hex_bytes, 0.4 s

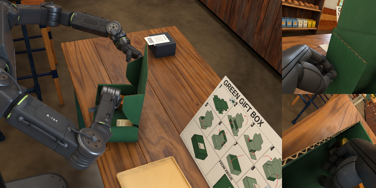R -112 964 1014, 12 99 5, -31 -1 95, 11, tips 14 28 104, 18 51 105, 3 52 105, -10 53 102, -23 54 92. L -12 811 1115, -8 53 -84, -100 0 9, 0, tips 12 -45 98, 19 -45 103, 3 -47 103, -10 -47 102, -24 -48 92. Base. Camera 1759, 2 64 76, 100 -3 0

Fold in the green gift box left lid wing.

800800800800800800FFF7FC8767D97F97967EC8007DF7FA800800800800800800800800800800800800FFF7EE85A83F80580C81C7FE82C80E80081C80080081A800800800800
